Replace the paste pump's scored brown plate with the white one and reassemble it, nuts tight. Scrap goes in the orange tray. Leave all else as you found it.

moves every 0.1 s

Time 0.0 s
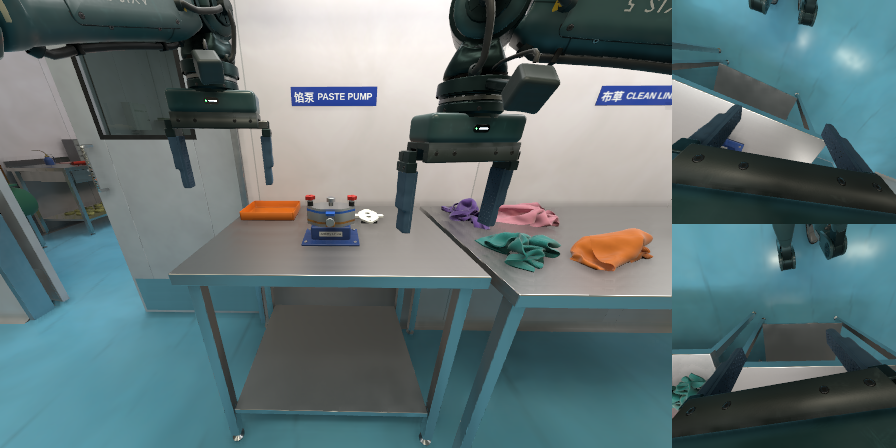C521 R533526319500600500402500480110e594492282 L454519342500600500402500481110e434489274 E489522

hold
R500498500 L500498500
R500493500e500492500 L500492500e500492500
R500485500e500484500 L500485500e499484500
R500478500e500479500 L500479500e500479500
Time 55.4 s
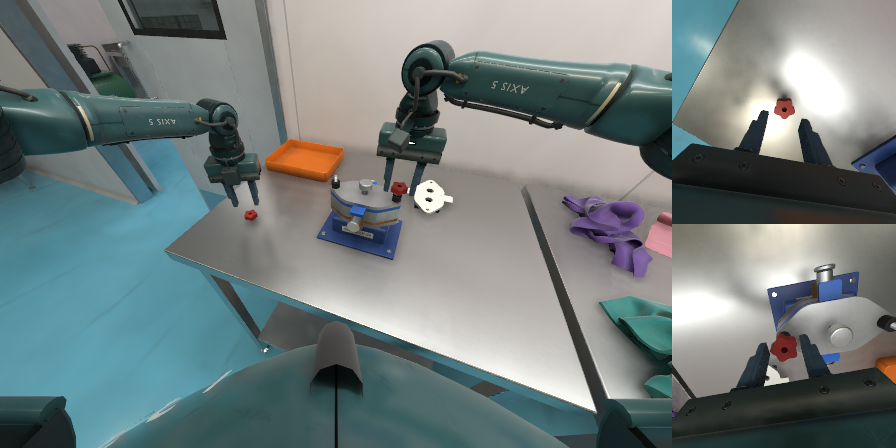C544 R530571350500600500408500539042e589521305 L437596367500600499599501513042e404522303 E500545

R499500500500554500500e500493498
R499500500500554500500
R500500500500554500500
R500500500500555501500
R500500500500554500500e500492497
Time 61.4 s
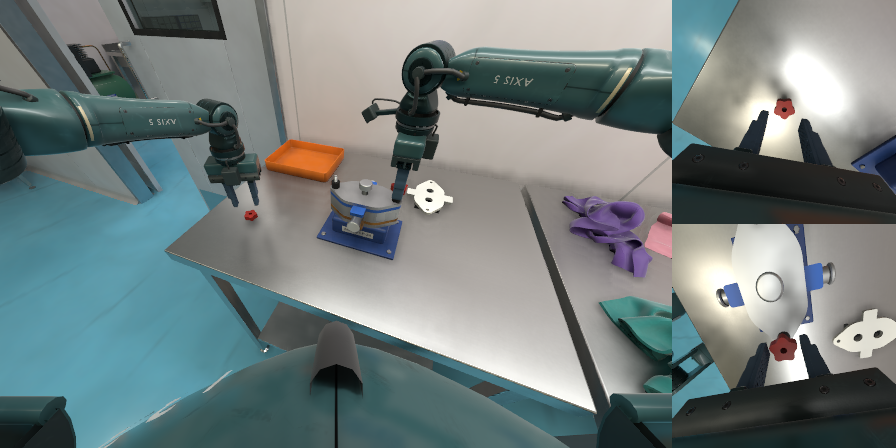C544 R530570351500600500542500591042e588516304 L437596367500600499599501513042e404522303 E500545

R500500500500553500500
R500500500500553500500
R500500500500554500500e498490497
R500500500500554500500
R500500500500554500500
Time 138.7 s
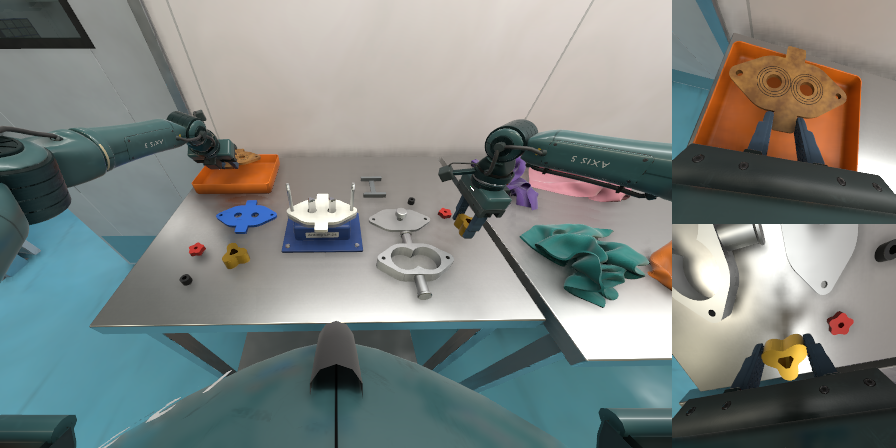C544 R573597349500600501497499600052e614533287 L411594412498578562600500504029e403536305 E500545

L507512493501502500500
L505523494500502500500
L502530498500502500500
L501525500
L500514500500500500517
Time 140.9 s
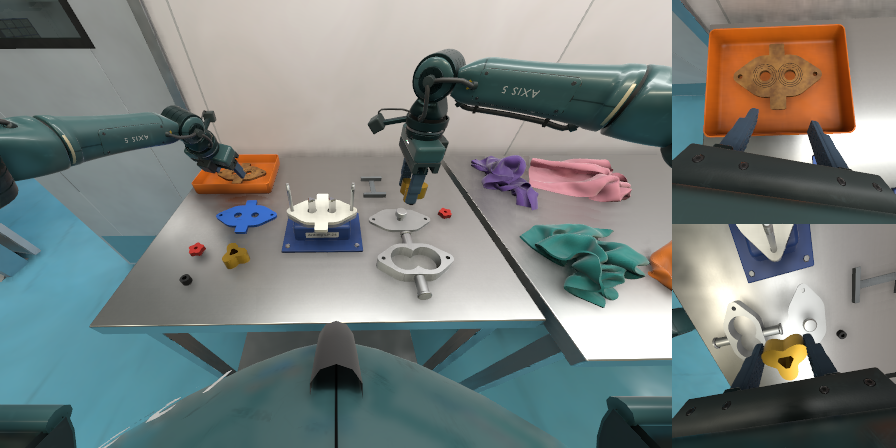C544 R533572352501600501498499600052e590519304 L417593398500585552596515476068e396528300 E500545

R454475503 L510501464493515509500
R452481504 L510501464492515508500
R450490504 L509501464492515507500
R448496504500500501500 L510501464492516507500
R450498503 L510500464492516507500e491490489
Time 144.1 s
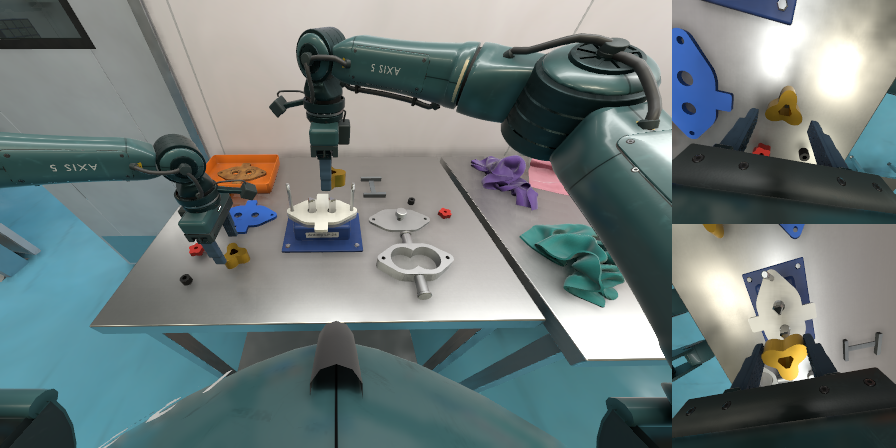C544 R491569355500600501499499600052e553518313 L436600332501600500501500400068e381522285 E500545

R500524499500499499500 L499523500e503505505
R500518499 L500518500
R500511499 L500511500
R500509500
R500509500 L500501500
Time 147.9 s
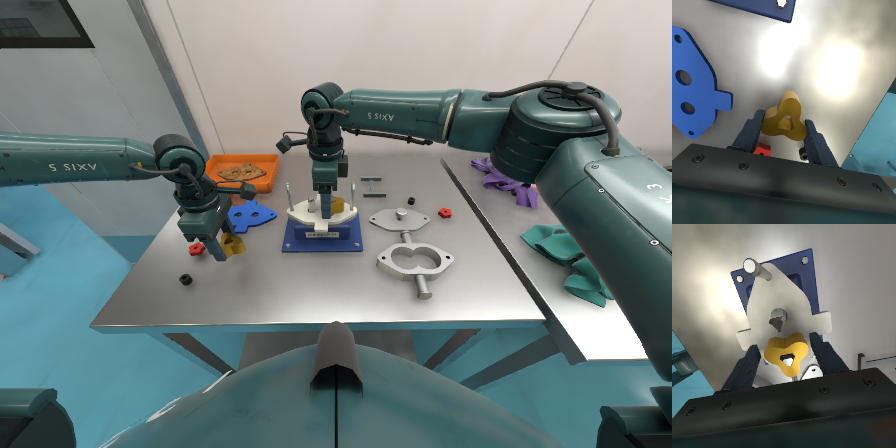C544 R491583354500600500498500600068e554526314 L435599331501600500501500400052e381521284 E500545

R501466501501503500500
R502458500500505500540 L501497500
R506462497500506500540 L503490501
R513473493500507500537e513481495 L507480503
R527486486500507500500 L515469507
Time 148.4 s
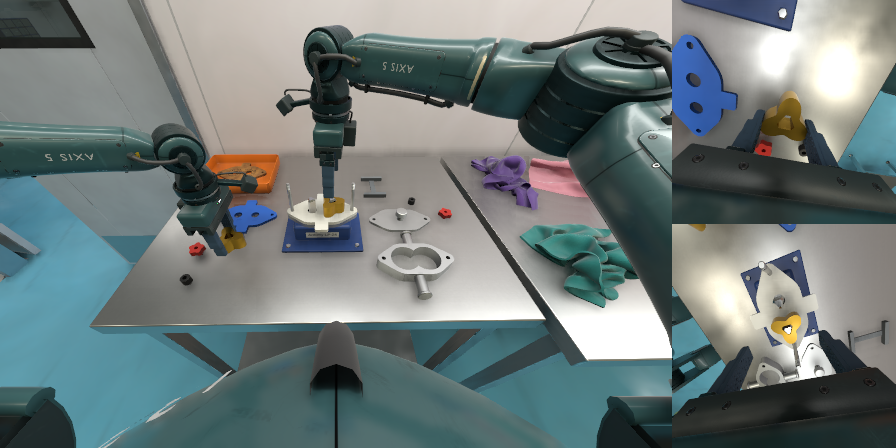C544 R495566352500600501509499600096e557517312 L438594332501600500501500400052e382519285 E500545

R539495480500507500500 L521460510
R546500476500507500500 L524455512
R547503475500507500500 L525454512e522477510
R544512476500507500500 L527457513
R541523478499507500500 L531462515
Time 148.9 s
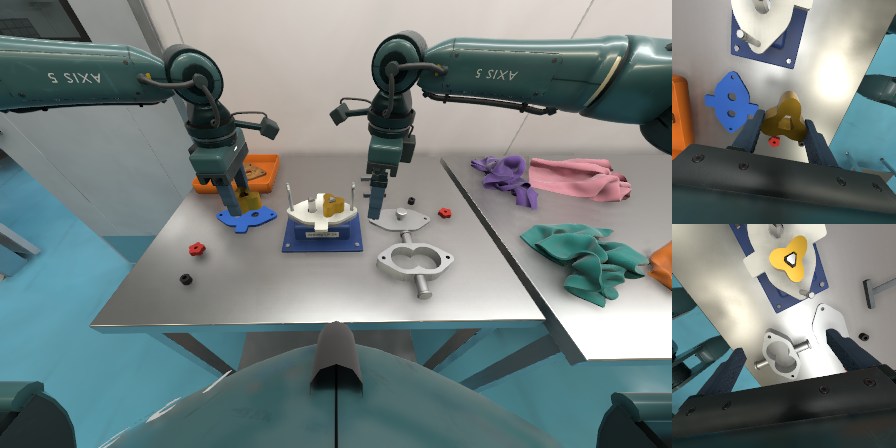C544 R517567341499600502520498598110e583515305 L449573339500600500501500400052e392509290 E500545

R538531480499507500500 L537475518
R536535481499507499500e534512484 L542488521
R535536480500507499500 L546496523
R533534481500507500500 L545498522
R526531485500507500500 L537500518
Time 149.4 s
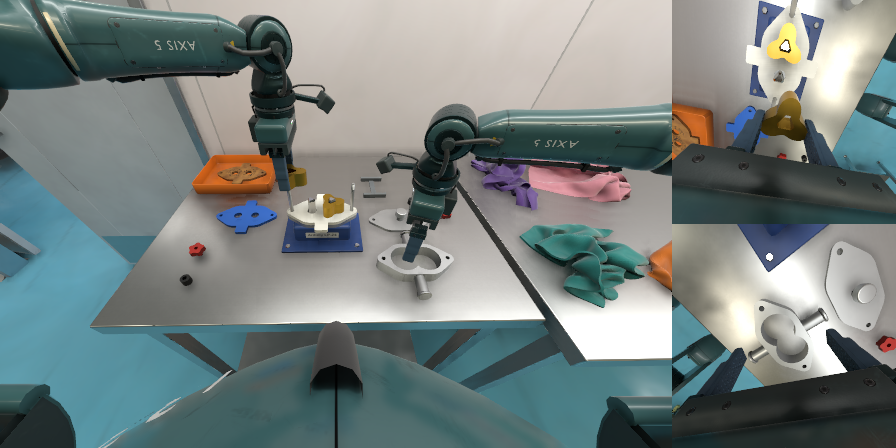C544 R536586331500600501533499594110e602522296 L471566350500600499501499400052e414506302 E500545

R518526490500506500500 L528499514
R509517495499505500500 L516500509
R503509498499504500500 L508499504
L502499502
hold
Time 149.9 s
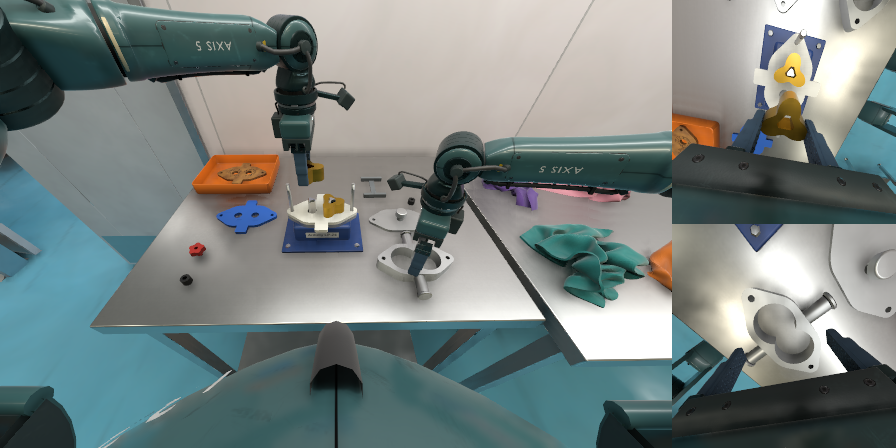C544 R541594328500600500541500591110e607527294 L480566354500600500501500400052e423507306 E500545

hold
hold
R500508501 L500511499
R500517501501500500500 L500524499e498507502
R501523500 L500529500e499509503
R501523499 L500526500e499509503
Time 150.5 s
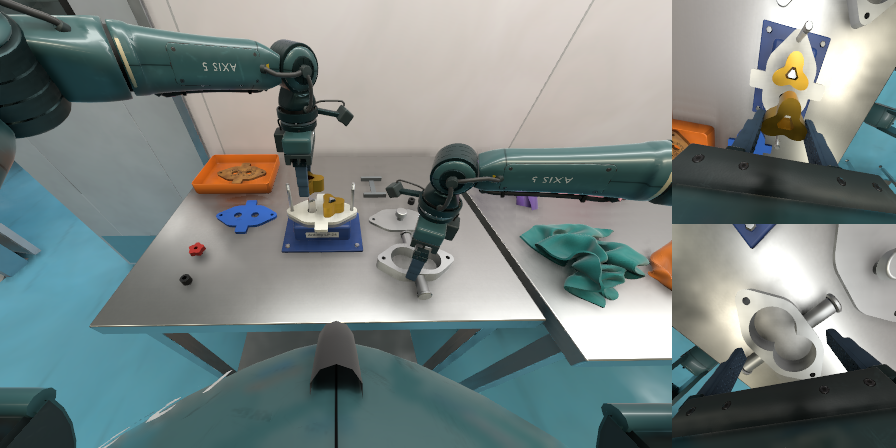C544 R541599329500600501541499591110e606529294 L480573354500600500501500400052e422510307 E500545

R500518500 L500519500
R500512500 L500511500
R500505500 L500508500
L500509500
R500500500 L501507499
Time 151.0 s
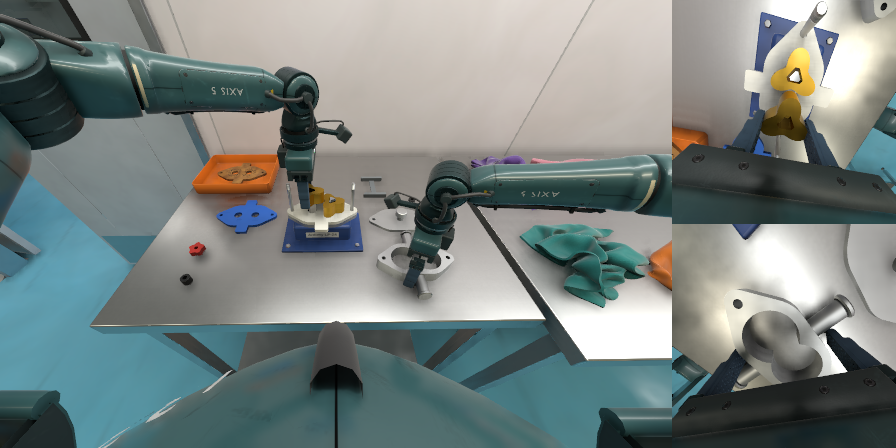C544 R541606329500600501541499591110e606532295 L480582355500600500501500400052e422513308 E500545

hold
hold
R500500500500500500460
R500500500500500500460 L502498499500500499500
R500500500500500500460
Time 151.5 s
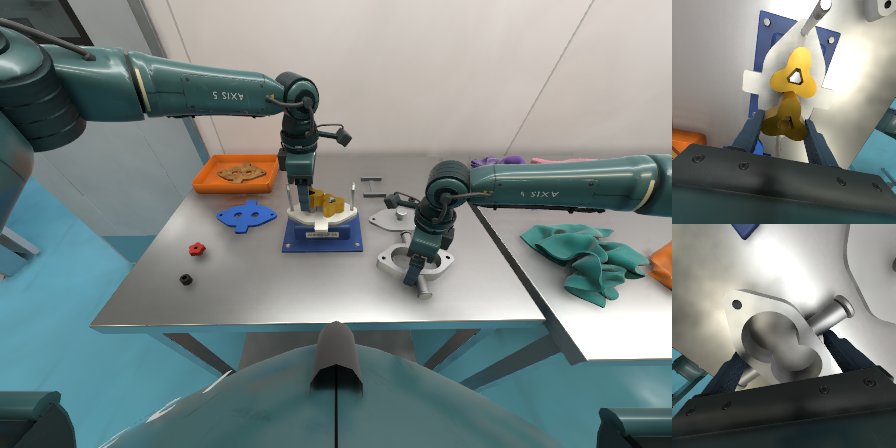C544 R541606329500600501541499591102e606532295 L479583354500600500501500400052e422514308 E500545

R500500499500500500460
R500498499500500500490
R500491500500500500490
R500482500500500500490
R499472501e501486497
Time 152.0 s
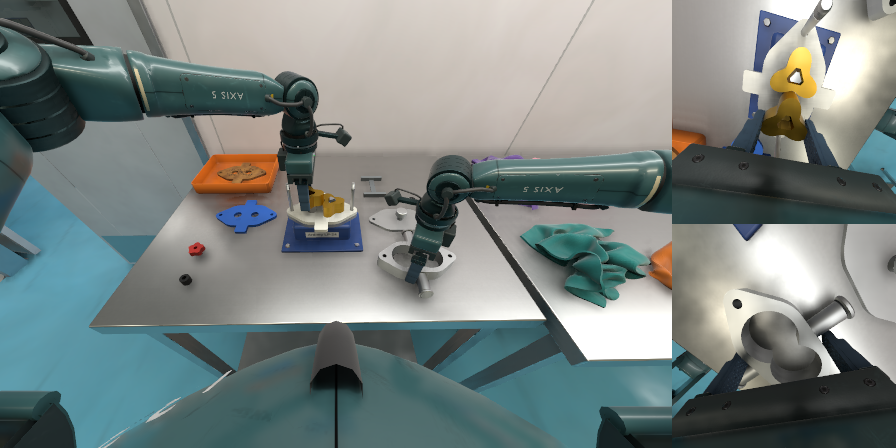C544 R541602328500600500541500591099e606531295 L479583354500600500501500400052e422514308 E500545

R499469500e501483496 L502498499
R500474500
R500485500
hold
hold
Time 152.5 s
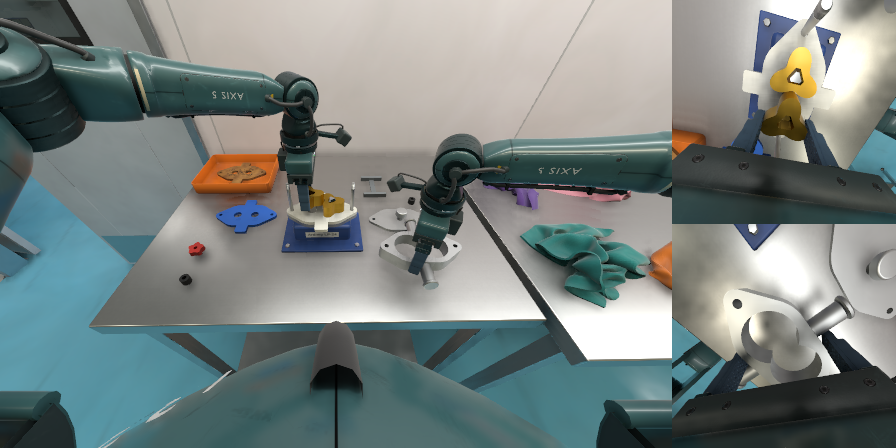C544 R541595328500600501541499591098e606526294 L479583354500600500501500400052e422514308 E500545

L502506499
L503514500
L503514499
L503509499501500499516
hold
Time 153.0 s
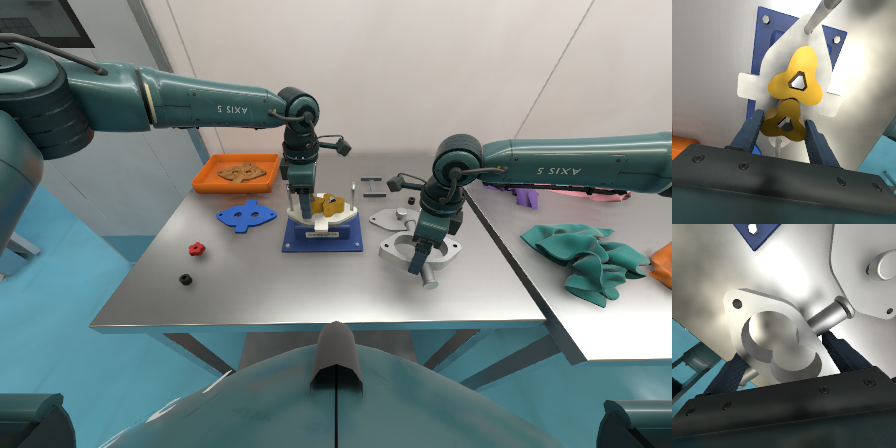C544 R541595328500600501541499591098e606526294 L480589354501600501501501400059e422516308 E500545

hold
hold
hold
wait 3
L499494499
L500487499
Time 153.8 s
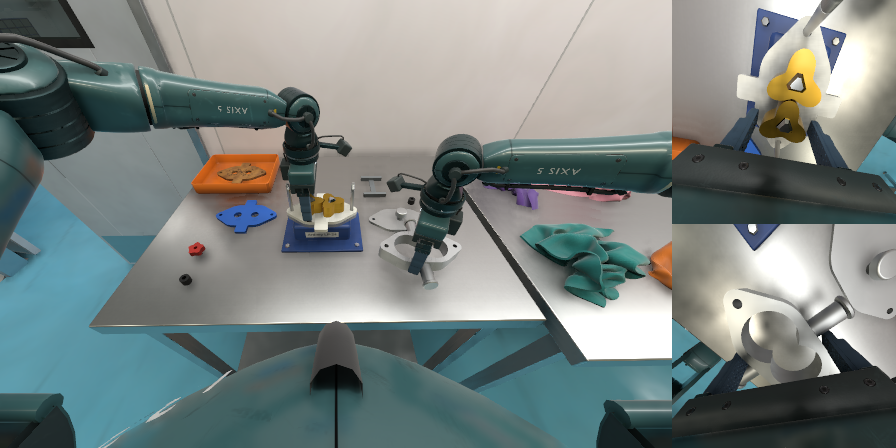C544 R541595328500600501541499591098e606526294 L480588354501600501501501400068e422516308 E500545

L500477499500497500500
R500493500 L500470500500492500478
R498484501 L499466500500486500500
R495473502 L498467499500483500500
R489459505 L494473499500481500500
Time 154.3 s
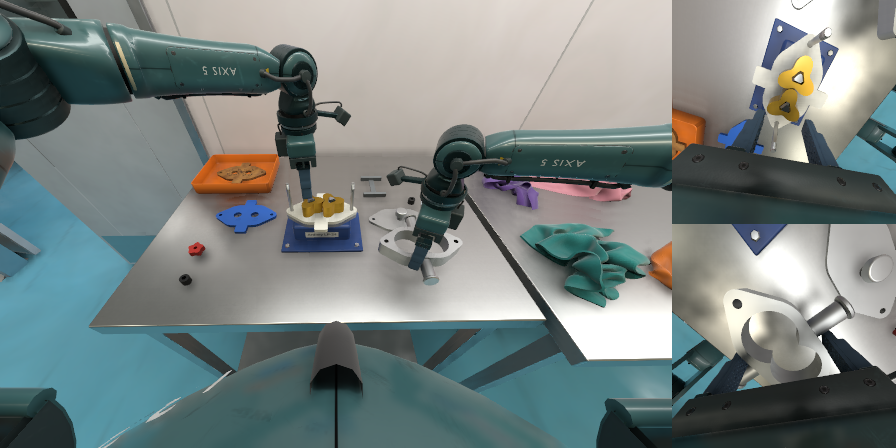C544 R541592329500600501541500591098e606524294 L480574354501600501516501401052e422509306 E500545

R484449508 L488482499500481500500e495487493
R478444511 L478491500500481500500e487490492
R474447513 L469496500500481500500
R465457517 L463499500499481500500
R457470520 L461500501500481500500
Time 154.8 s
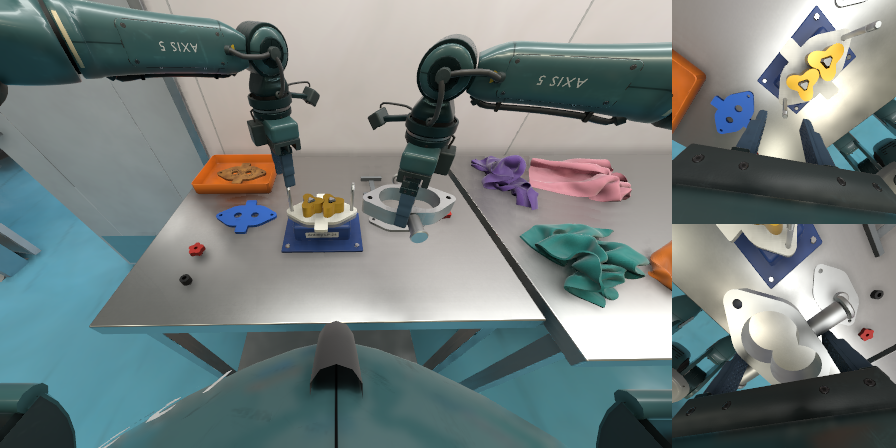C544 R530568334500600500541499591098e594514299 L469568354501600501549500413046e414505301 E500545

R451483523501499500500 L459501501500481500500
R450492524 L460503500500481500500
R449496524e446499518 L464509500500481500500
R451497524e446501514 L468516501500481500500
R460497520e453502509 L474525501500481500500
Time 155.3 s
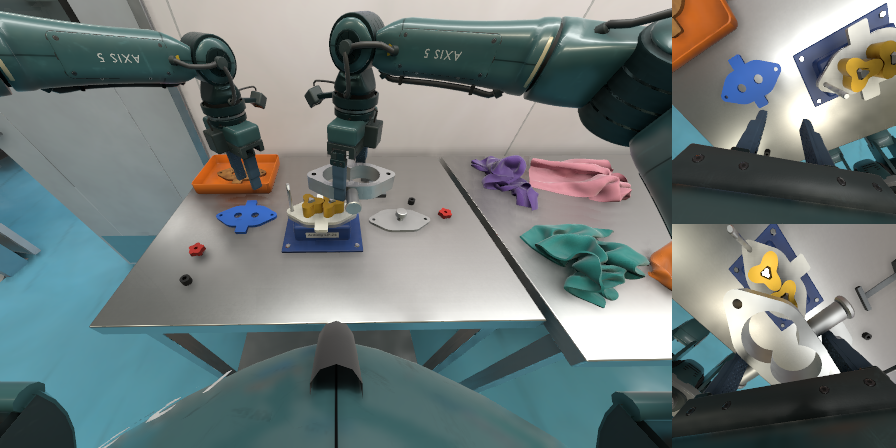C544 R502563348501600501540499592098e566513310 L447572355501600501579499439046e401507296 E500545

R470498515e464503505 L478531500500481501500
R483498509e479503502 L481534500500481501500
R493497504e491500500 L484535500500481500500
Re498499499 L485535500500481500500e490520501
L486534500500481500500
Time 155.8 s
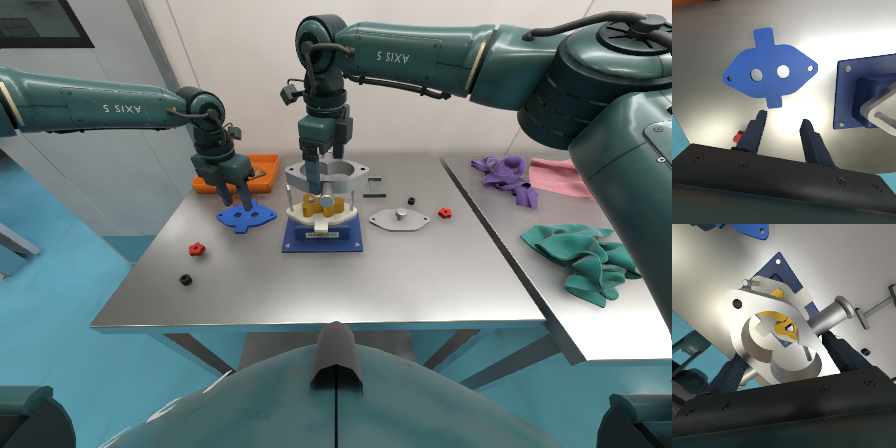C544 R492564352500600502540498592098e555514311 L437590355500600500596500471046e396514296 E500545

L489529500500481500500
L493522500501482500500e494516501
L497515499501486500500e495514501
L498509499500490500500
L500504500500495500500
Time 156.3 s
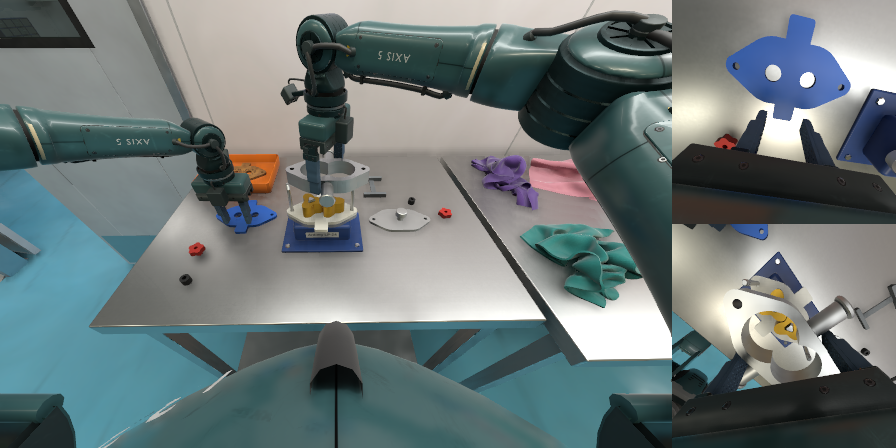C544 R492564352500600502540498592098e555514311 L434601355501600500600499499046e393522296 E500545

hold
L500499499
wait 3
L500499499
hold
R500494498
L500499499
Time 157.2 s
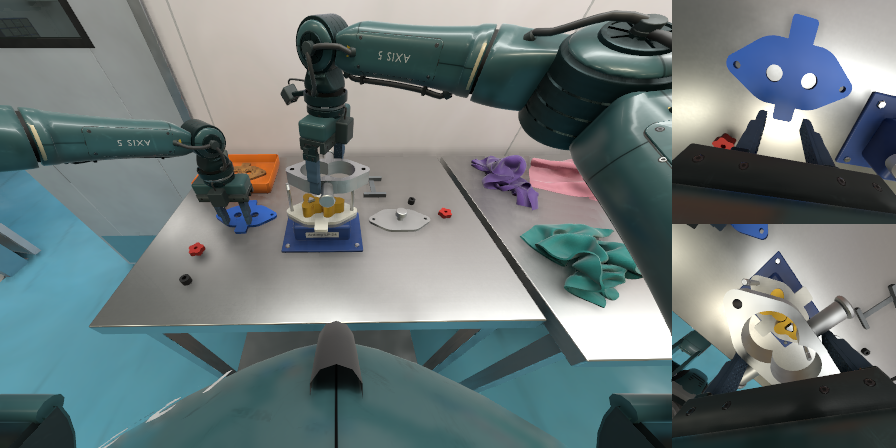C544 R492564352500600502540498592098e555514311 L434602355501600500600499500046e393522296 E500545

hold
hold
R492498504499499500500 L500509499500499500500
R485500508 L499518499
R487502506 L499519499
R495501502 L500514499
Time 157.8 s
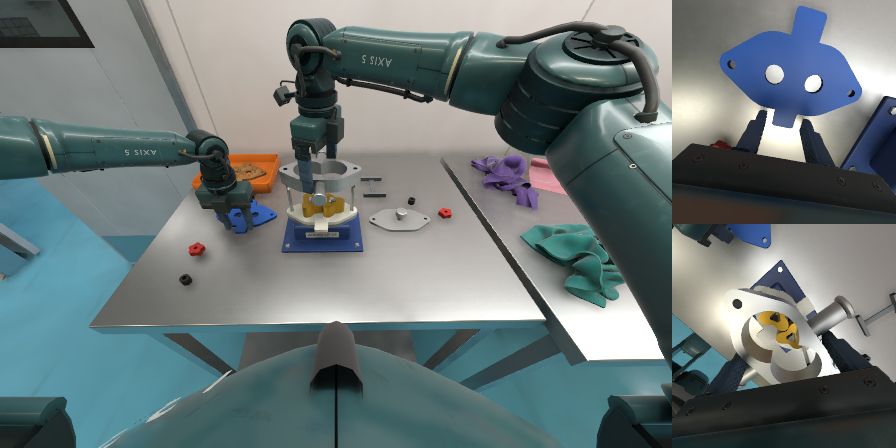C544 R488565354500600500539499592098e550516311 L434608355501600500600499501046e394524297 E500545

R501501499501500501500 L501506499
R501501498
R500499499500500500500
L499500499500500500460
R500495499 L499499499500500500460
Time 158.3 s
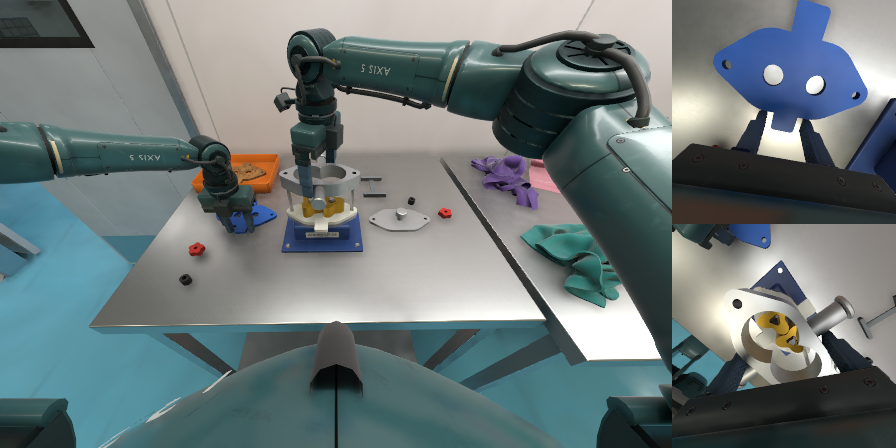C544 R488568355500600501539499592098e550517312 L433609355501600500600499501041e394525297 E500545

L500499499500500500460
L500499500500500500467
hold
hold
L501496499
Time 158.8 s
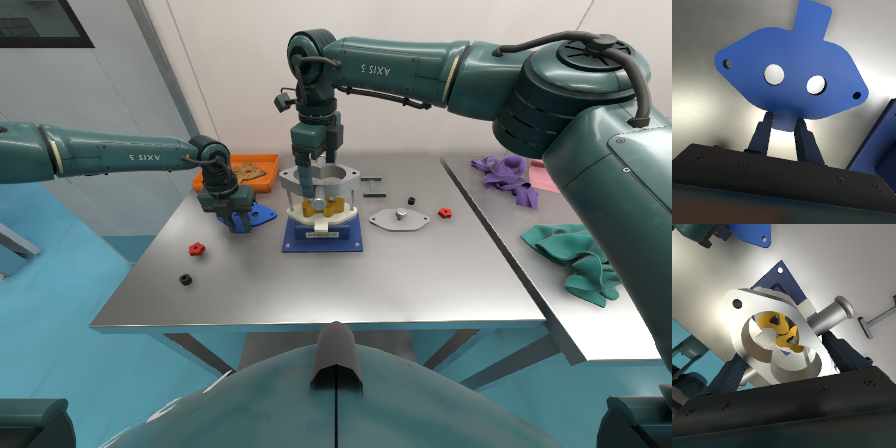C544 R488568355500600501539499592098e550517312 L433609355501600500600499501029e394525297 E500545

L501489499
L500481499
L500476499
L500480499
L501489499
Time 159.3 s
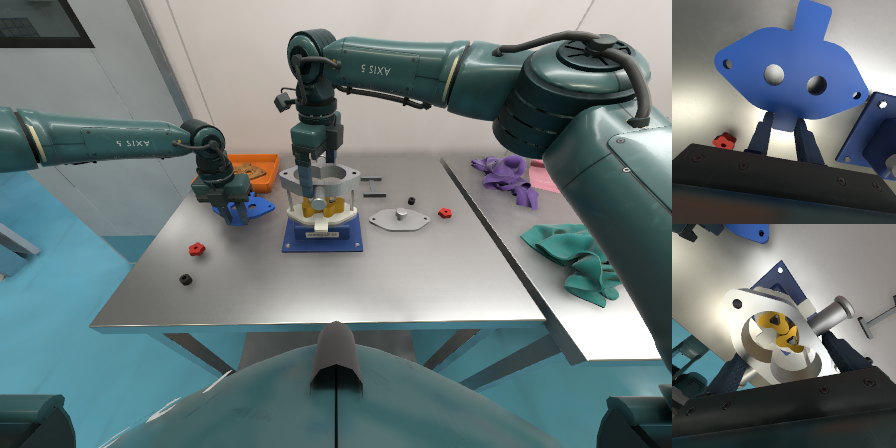C544 R488568355500600501539499592098e550517312 L433601355501600500600499501029e393522296 E500545

hold
L500499500
hold
R500497499 L500499499501500500500
R500502499
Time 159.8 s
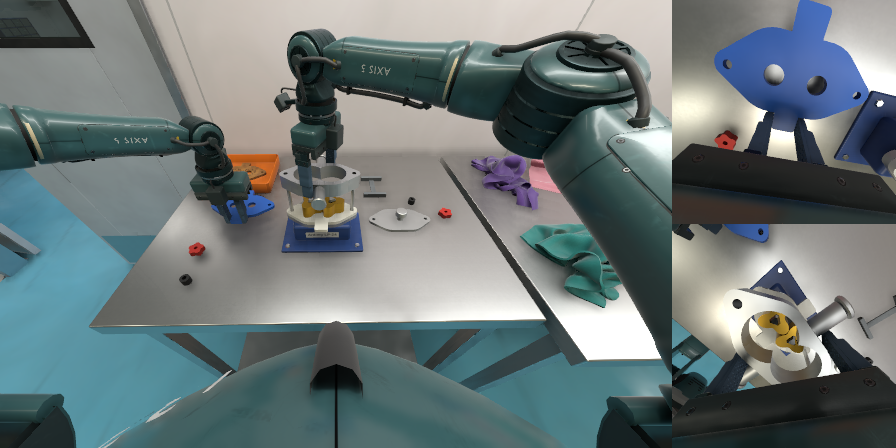C544 R488568355500600501539499592098e550517312 L433600355501600500600499501029e393521296 E500545

R500504499
R500503499
R501500499
hold
R500495499
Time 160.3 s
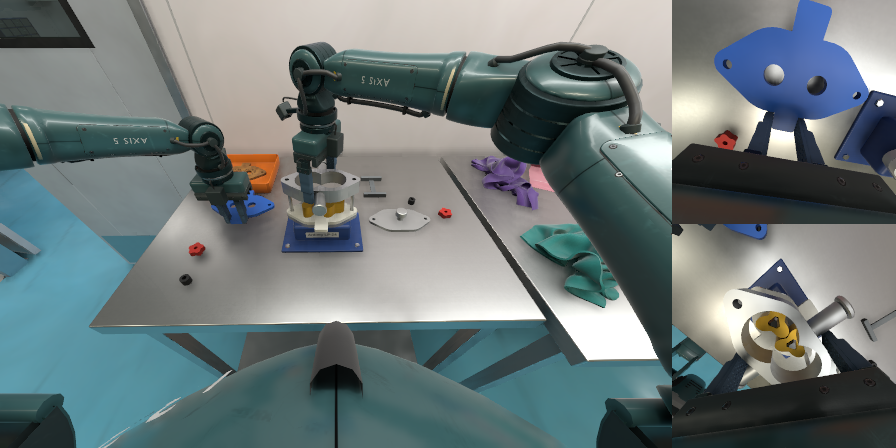C544 R488571355500600501539499592098e551519312 L433600355501600500600499501029e393521296 E500545

hold
hold
R500501499
R500508498
R500512498
R500510499500500500500
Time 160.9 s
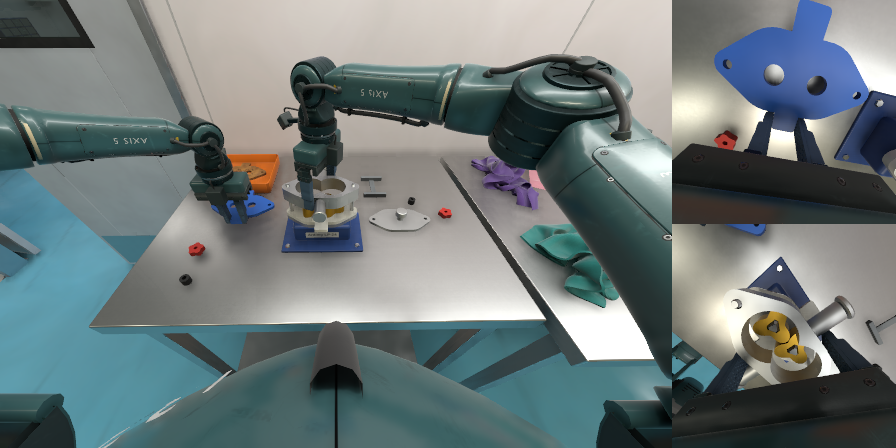C544 R488577355500600501539499592098e551521313 L433600355501600500600499501029e393521296 E500545

R500507499
R500503499
hold
hold
hold
hold
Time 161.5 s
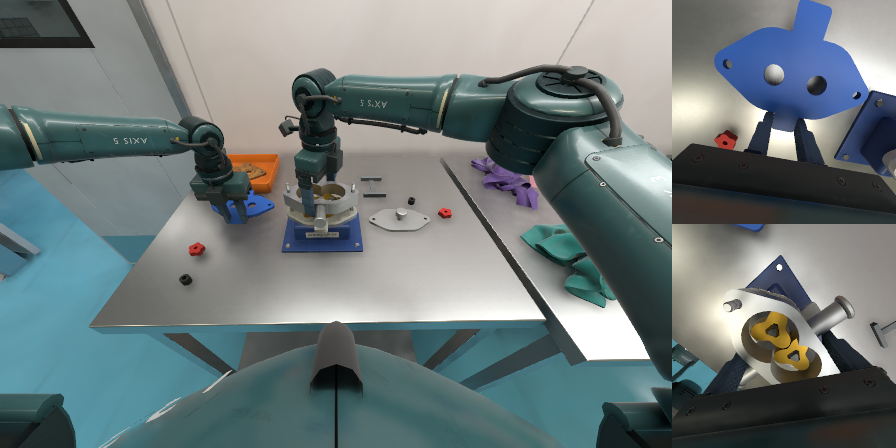C544 R488580355500600501539499592098e551523313 L433600355501600500600499501029e393521296 E500545

R500504498
R500512498
R500512498
R500511498500500499512
hold
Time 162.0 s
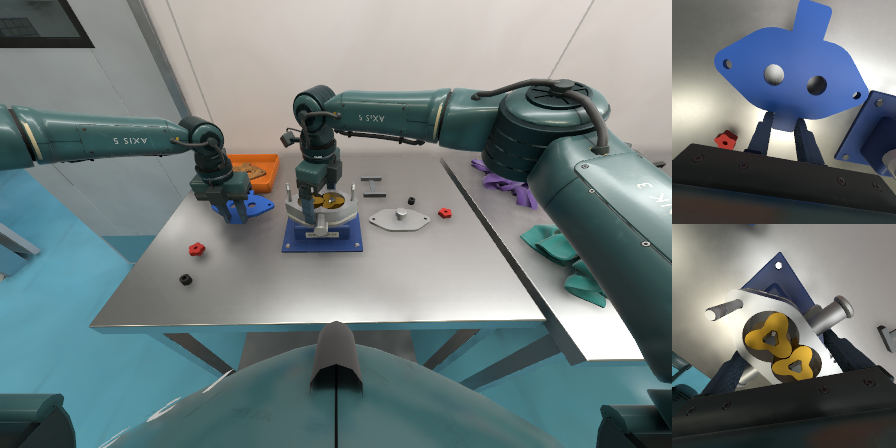C544 R488585355500600502539498592107e551525314 L433600355501600500600499501029e393521296 E500545

R500501498500500500500
hold
hold
hold
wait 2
R500501501 L500499501
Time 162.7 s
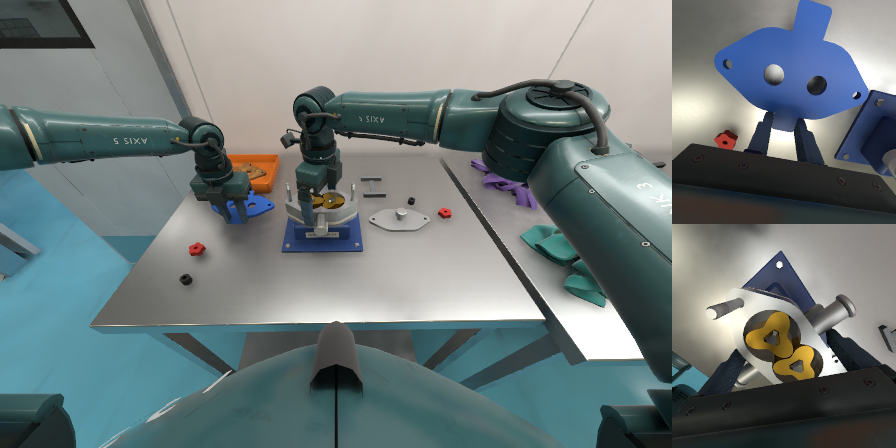C544 R488586355500600502540498592110e551525314 L433600355501600500600499501029e393522296 E500545

L500500501
L500500501
hold
hold
hold
R500491500e499493499 L500490500
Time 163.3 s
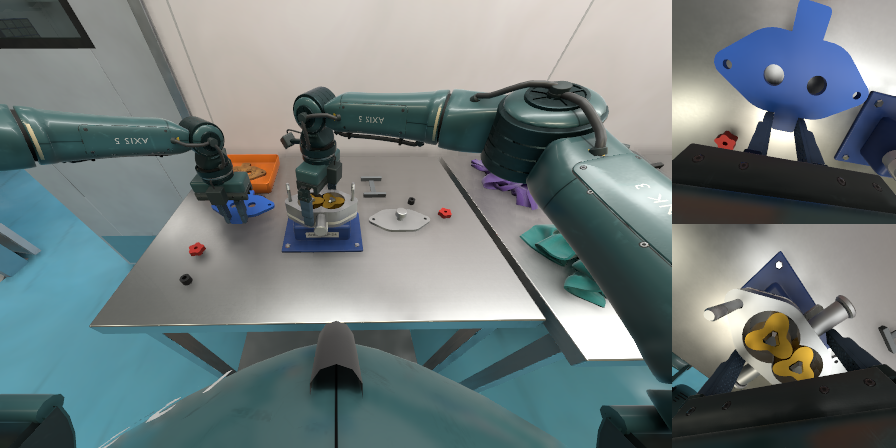C544 R488586355500600501540499592110e551526314 L433600355501600500600499501029e393522296 E500545

R500479500500501500500e499485497 L500478500
R501465500500506500500 L500464499
R502458500500512500460 L501455499
R507463502500516500460 L507451499
R514474503500518500460 L514452499e510477498
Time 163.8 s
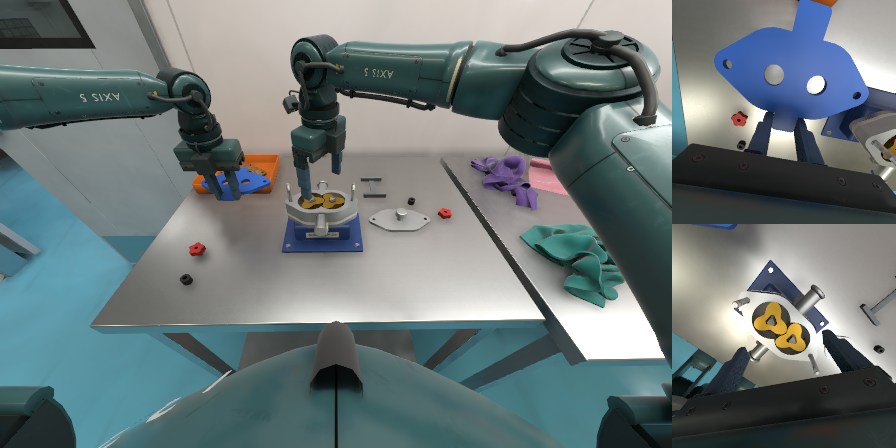C544 R490568355500600502556498583096e551516312 L435579355501600500600499501029e393514293 E500545

R529487506499519500460 L527460498
R543495509499519500460 L539469498
R551500511500518500464 L548481497
R553500512500518499500 L552491497
R553500511500518499500 L552497497
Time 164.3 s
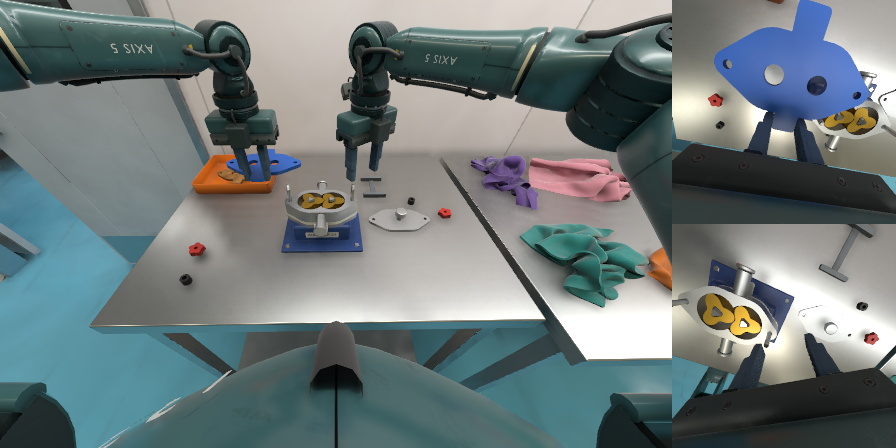C544 R514565360500600501581499559051e567514310 L458567354500600500600500501029e405506298 E500545

R552502511500518500500 L552499497
R550508510500518500500 L552500496500500500500
R546515509500518500500 L549500497e537496511
R537528507500518500500 L538501498
R528540506500518500500 L527502498
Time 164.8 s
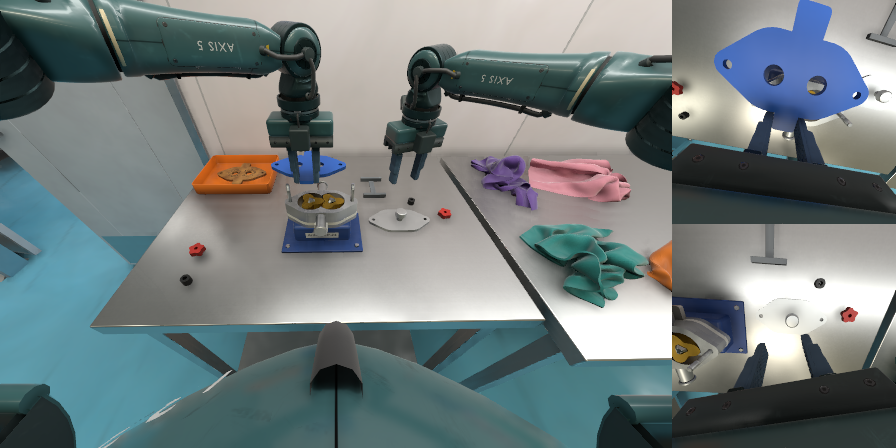C544 R537575365500600501596500528047e583518307 L482568352500600500600500501029e423505305 E500545

R515546503499518499500 L515502499
R506543501500518499500e501514503 L507501500
R501533500500514500500
R500519500500509500500
R499508500500505500500
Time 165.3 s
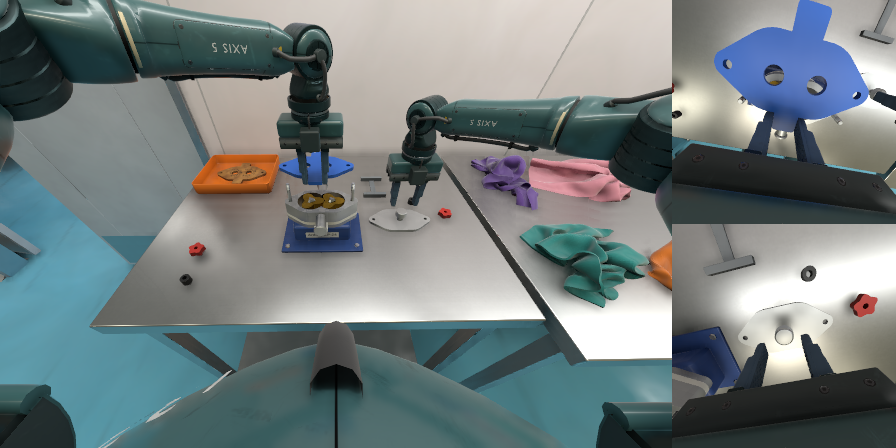C544 R540592366501600500600499503047e585525307 L485568352500600500600500501029e427505306 E500545

hold
R500500499
hold
hold
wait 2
R500507501 L503500489
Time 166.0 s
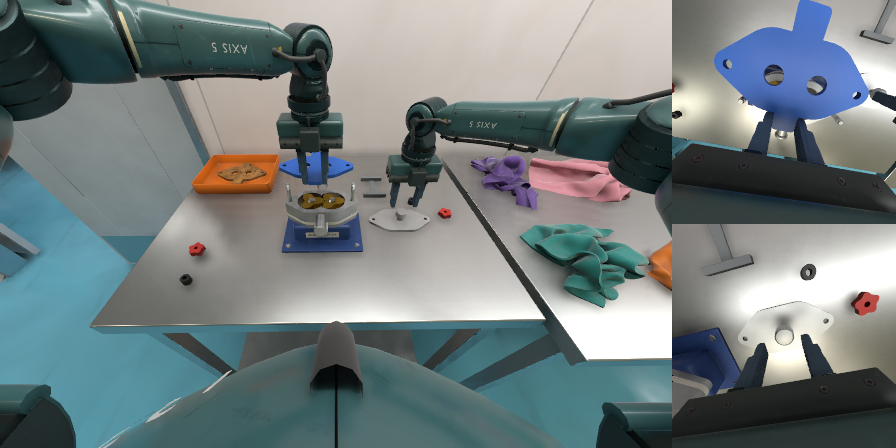C544 R540592366501600500600499502047e585525307 L485568352500600500600500501029e427505306 E500545

R500516501 L505501477
R500521500501500500500 L506501473
R500522499 L505501476
R500518499 L504503485
R500511500 L502505495
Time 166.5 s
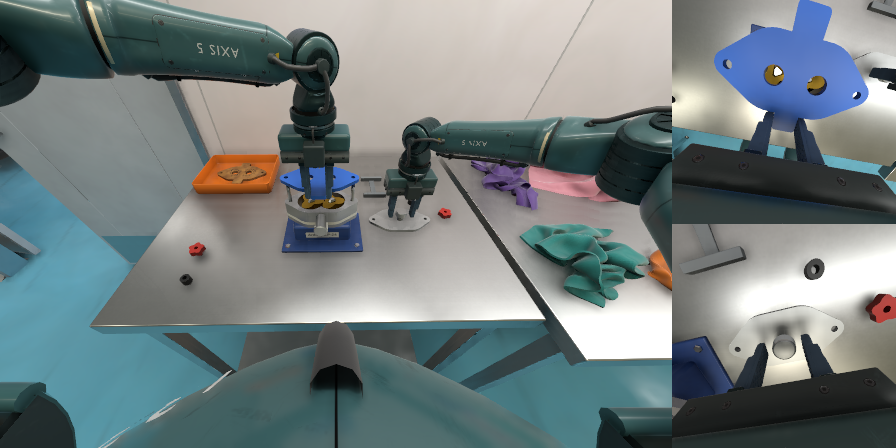C544 R540602366501600501600499502047e585530308 L488569341500600500600500501029e424502303 E500545

L500507500
R500501500 L499507501
hold
hold
R500500500500500500460
